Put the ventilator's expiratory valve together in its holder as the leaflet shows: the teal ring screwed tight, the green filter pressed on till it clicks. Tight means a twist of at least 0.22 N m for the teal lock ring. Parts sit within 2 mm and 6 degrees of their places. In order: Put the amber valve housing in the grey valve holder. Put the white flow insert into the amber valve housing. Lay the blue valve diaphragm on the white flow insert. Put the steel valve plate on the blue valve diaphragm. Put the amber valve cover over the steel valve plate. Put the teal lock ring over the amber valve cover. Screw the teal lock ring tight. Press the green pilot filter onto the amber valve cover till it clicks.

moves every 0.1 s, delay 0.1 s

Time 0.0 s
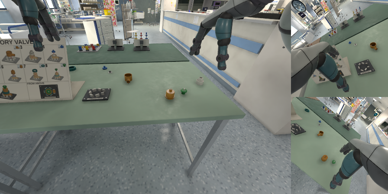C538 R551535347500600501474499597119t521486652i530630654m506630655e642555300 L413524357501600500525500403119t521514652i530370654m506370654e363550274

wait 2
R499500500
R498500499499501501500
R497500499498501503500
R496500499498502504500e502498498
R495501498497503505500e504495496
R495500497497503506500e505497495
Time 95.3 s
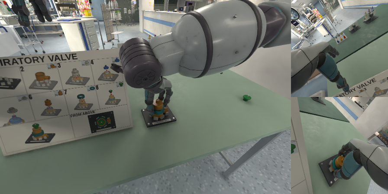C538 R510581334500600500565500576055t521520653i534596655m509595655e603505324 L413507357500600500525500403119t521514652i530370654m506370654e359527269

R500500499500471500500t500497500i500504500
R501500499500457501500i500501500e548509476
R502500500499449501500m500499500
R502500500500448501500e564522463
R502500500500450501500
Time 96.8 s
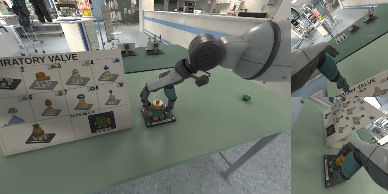C538 R511581334500600501401500517062t521516653i534600655m509599655e644524298 L413508357500600500525500403119t521514652i530370654m506370654e359527269

R500501501499461500500
R499500501498458500500
R499500501498453499500e468503532
R498501501499448499500
R498500500499445499500e455500537
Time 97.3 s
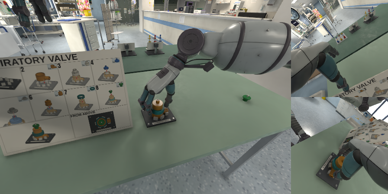C538 R511581335499600501417500444062t521516653i534600655m509599655e631527311 L413507357500600500525500403119t521514652i530370654m506370654e359527269

R498500500499444498500
R498499500499444498500e448496534
R498500500499447498500
R499500500499457498500e461496521
R499500499500470498500
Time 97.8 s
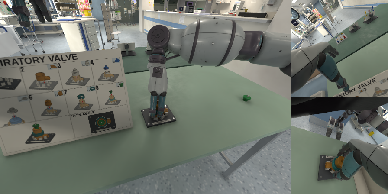C538 R510582335498600500499500400062t521516653i534600655m509599655e609527327 L413508357500600500525500403119t521514652i530370654m506370654e359527269

R500499500500484498500
hold
hold
hold
Rt500503500i500497500m500497500
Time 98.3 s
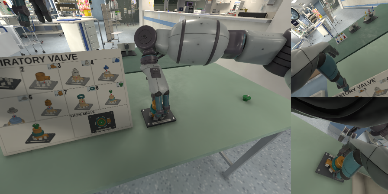C538 R510581335500600500519500402062t521516653i534600655m509599655e605526328 L413507357500600500525500403119t521514652i530370654m506370654e359527269

Rt500505500i500495500m500495500
Ri500495500m500494500
Rt500505500i500495500m500494500
Rt500499500i500495500m500498500
Rt500501500i500499500
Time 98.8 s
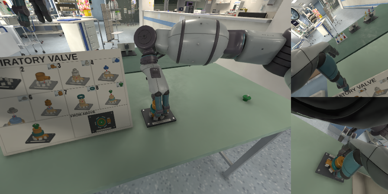C538 R510581335500600500519500402053t521519654i534594655m509594655e605526328 L413507357500600500525500403119t521514652i530370654m506370654e359527269

Rt501509499i499497500m500496499
Rt501516498i499494499m500493498
R500501500500503500500t501518497i499492498m500491497
R500501499500513500500t501519497i499490498m500489497
R500501499500526500500e520500490
R501501499500541500500m500490498
R501501500501551501500e545502474
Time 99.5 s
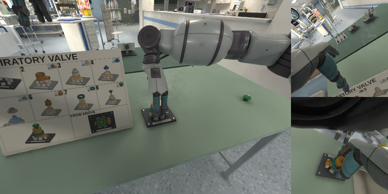C538 R510581334501600500493500400050t521522653i534593654m509592654e613527324 L413508357500600500525500403119t521514652i530370654m506370654e359527269

R501501500500556501500e550500468
R501501500500556501500
R501502500500555502500e548500463
R501502500501553502500
R501501499501548502500
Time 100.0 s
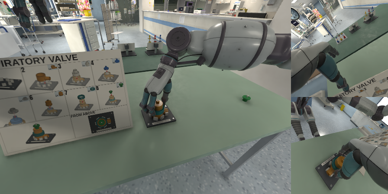C538 R510582335501600500413501451050t520522653i534592654m509592654e635526308 L413508357500600500525500403119t521514652i530370654m506370654e359528269

R501501499501543502500e526496472
R501501499501539501500
R500501499501537501500
R500501499501536501500e510494487
R500501499501535501500e505499493
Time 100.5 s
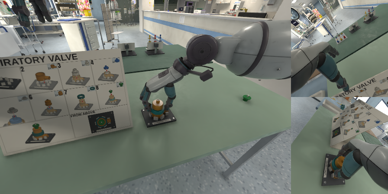C538 R510582334500600500403501523050t520522653i534592654m509592655e645523297 L413508357500600500525500403119t521514652i530370654m506370654e359527269

R500501499501536500500t504519497e502508500
R500501499501537500500
R499501500501538500500
R499501499501540500500
R499501499501542499500e473486526
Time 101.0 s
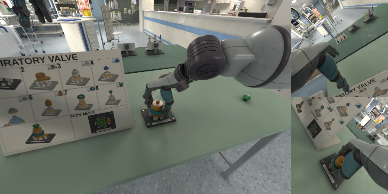C538 R510582334499600499443500582050t521522653i534592654m509592655e641524301 L413508357500600500525500403119t521514652i530370654m506370654e359527269

R499501499501545499500
R498500499501548499500e450480539
R498500499501551499500e441477541
R498501500500554498500
R498501500500551498500e436481534
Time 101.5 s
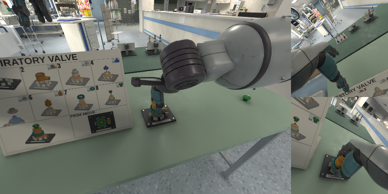C538 R510582334498600500518501598050t521522653i534593654m509592655e618515319 L413508357500600500525500403119t521514652i530370654m506370654e359527269

R498500500501541497500e447475523
R498500500501528497500e461477513
R498500500500515498500
hold
R499500500
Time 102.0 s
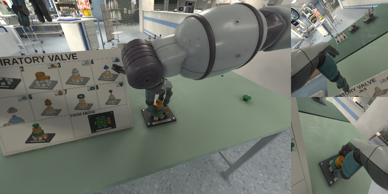C538 R510582334500600500566500575050t521522653i534593654m509593655e603507325 L413507357500600500525500403119t521514652i530370654m506370654e359527269

hold
Rt502511499i499494500m500494499
Rt500502500i500499500m500499500
R499499500t500499500i500501500m500501500
R499500500
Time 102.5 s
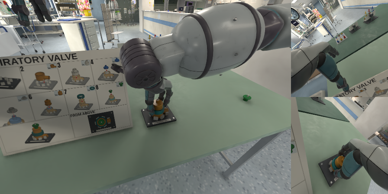C538 R510581334500600500566500575052t521521653i534594655m509594655e603507325 L413507357500600500525500403119t521514652i530370654m506370654e359527269

Rt500499500
Rt500499500i500501500m500501500
R500499500500495500500t500495500i500504500m500503500
R500499499500485500500i500506500m500506500
R500500499500472500500t501497500m500505499
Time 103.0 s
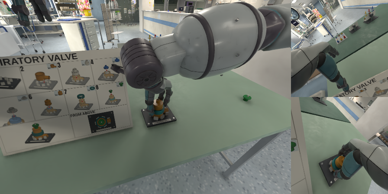C538 R510581334500600500555500584062t520517653i534599655m509599655e605507324 L413507357500600500525500403119t521514652i530370654m506370654e359527269

R500501499500458501500i500501500m500502499e545507477
R502500500499449501500
R502499500500447501500
R502500500500449501500e560526461
R501501500500452502500
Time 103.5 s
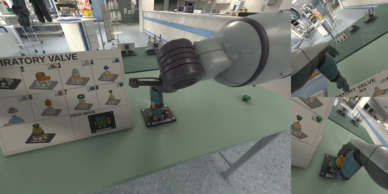C538 R510582334502600500479501598063t521516653i534600655m509600654e630516310 L413507357500600500525500403119t521514652i530370654m506370654e359527269

R501500501500455502500e543518464
R502500501499458502500
R501499501499461502500
R501501501499463502500
R500501502499464502500e508506492
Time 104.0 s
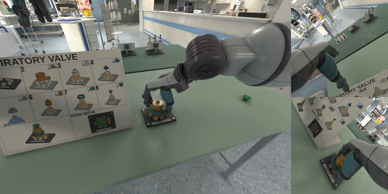C538 R510582334501600501414501552063t521516653i534600655m509600654e644523297 L413508357500600500525500403119t521514652i530370654m506370654e359527269

R500500502499464501500
R500500501499464501500e497513506
R500500501499463501500
R500501501499462500500
R500501501499460500500
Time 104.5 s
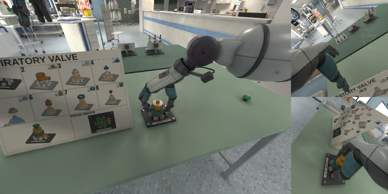C538 R511582334500600502401500488063t521516653i534599655m509600654e642528301 L413508357500600500525500403119t521514652i530370654m506370654e359527269

R499501500498457500500
R499501501498452499500e467503532
R498500501499447499500
R498500501499445499500e452500538
R498500500499444498500
